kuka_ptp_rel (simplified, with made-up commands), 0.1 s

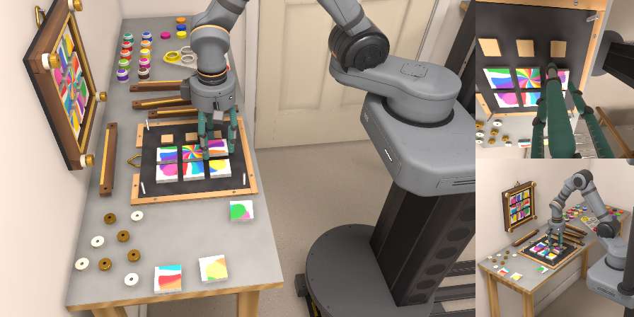R joints 36 -40 29 119 -10 37 39, 507 -76 36, 0 0 -100, -71 -70 0, 59. Torso joints 701. Camera 544 667 700, -9 -72 -69, -99 12 0

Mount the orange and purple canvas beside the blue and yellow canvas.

PTP_REL {A1 1.34, A2 -1.79, A3 0.49, A4 -0.56, A5 0.00, A6 0.07, A7 0.41}
GRIP(49.0)
